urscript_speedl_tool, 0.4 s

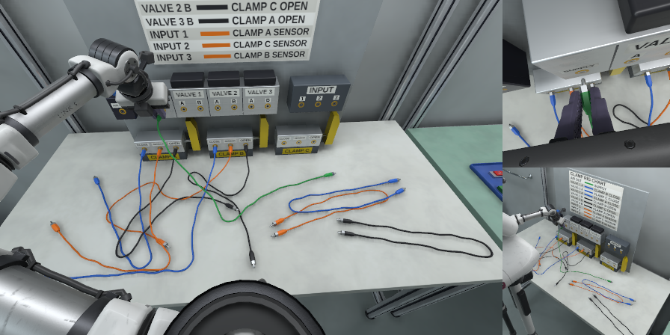R -264 377 545, -3 87 50, 100 0 7, 12. Base. Head -4 48. Camera 604, 0 74 67, 100 0 0

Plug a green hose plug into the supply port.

speedl(in_tool([0.022, 0.001, 0.014, 0.00, 0.01, 0.00]), a=5)
rq_move(255)
set_base([0.000, 0.000, 0.000])
set_head([0.00, 0.00])
